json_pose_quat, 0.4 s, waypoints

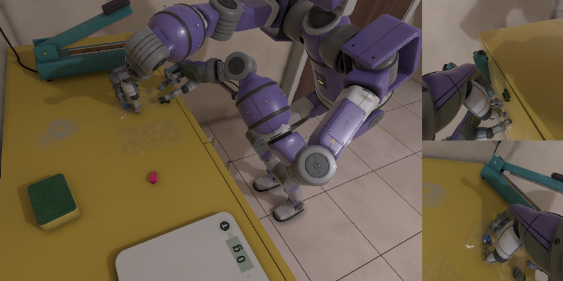R 698 -48 14, -1 -1 -100, 27 -96 1, 47, tips 13 14 124, 23 76 125, 6 76 125, -10 40 65. L 600 -40 37, 89 -3 -46, 3 100 1, 20, tips 15 -19 125, 15 -65 125, 6 -43 72, -10 -40 64. Camera 781 569 488, -34 -61 -71, -90 43 7
{"right": {"position": [0.698, -0.048, 0.014], "rotation": [0.004, 0.991, 0.135, -0.003], "gripper": 0.047, "thumb": [0.013, 0.014, 0.124], "index": [0.023, 0.076, 0.125], "middle": [0.006, 0.076, 0.125], "ring": [-0.010, 0.040, 0.065]}, "left": {"position": [0.600, -0.040, 0.037], "rotation": [0.522, 0.016, 0.853, -0.005], "gripper": 0.020, "thumb": [0.015, -0.019, 0.125], "index": [0.015, -0.065, 0.125], "middle": [0.006, -0.043, 0.072], "ring": [-0.010, -0.040, 0.064]}}

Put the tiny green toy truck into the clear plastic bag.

{"right": {"position": [0.699, -0.049, 0.011], "rotation": [0.005, 0.991, 0.135, -0.004], "gripper": 0.046, "thumb": [0.015, 0.016, 0.124], "index": [0.024, 0.078, 0.126]}, "left": {"position": [0.584, -0.040, 0.045], "rotation": [0.501, 0.016, 0.865, -0.005], "gripper": 0.034, "thumb": [0.015, -0.012, 0.125], "index": [0.015, -0.080, 0.125], "middle": [0.006, -0.043, 0.074], "ring": [-0.010, -0.040, 0.066]}}
